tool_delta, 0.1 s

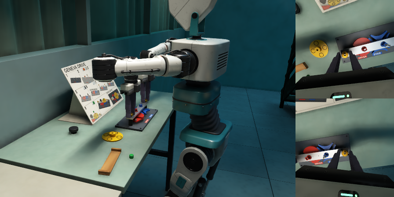R -1 465 1397, 0 100 0, 57 0 82, 35. L -73 466 1165, 0 100 0, 40 0 92, 36. Base. Camera 541, 1 31 95, 100 -3 0

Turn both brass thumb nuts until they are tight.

R500500500500500446500 L500500500500500446500
